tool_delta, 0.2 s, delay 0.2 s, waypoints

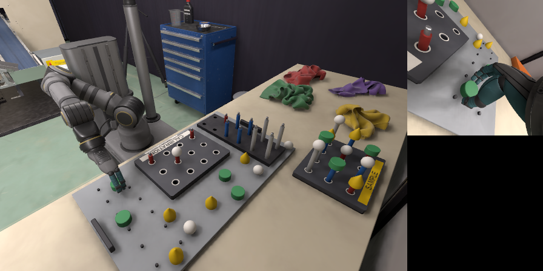R -262 481 403, 0 100 0, 64 0 -77, 44, tips 13 12 105, 20 68 106, 5 68 106. Base. Camera 514, -1 61 79, 100 1 0

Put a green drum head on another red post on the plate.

R499500504500500499475t500507500i500490500m500490500 B500500500
